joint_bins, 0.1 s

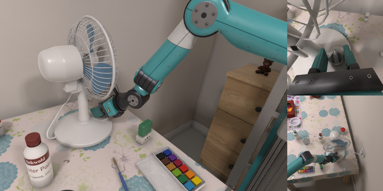R joints 66 68 89 -2 -33 -2, 503 -691 814, 37 -75 -55, -90 -44 0, 42. Torso joints 693. Camera 788 -164 1199, -62 -63 -46, -75 66 10

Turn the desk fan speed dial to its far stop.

128 128 128 128 128 128 113 128
